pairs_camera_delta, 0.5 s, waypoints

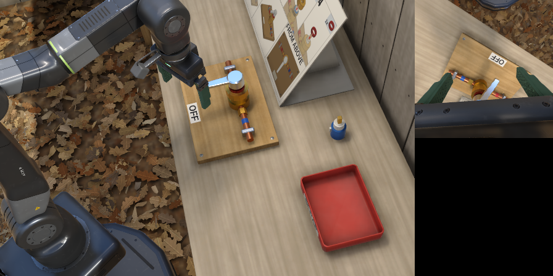R -47 -108 1149, 14 52 84, -72 -53 45, 110. Base. Camera 1090, -14 -52 -84

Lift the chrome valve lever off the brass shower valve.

position x=+0 y=+0 z=+0 | base forward=+82 left=-68 turn_left=+0.0
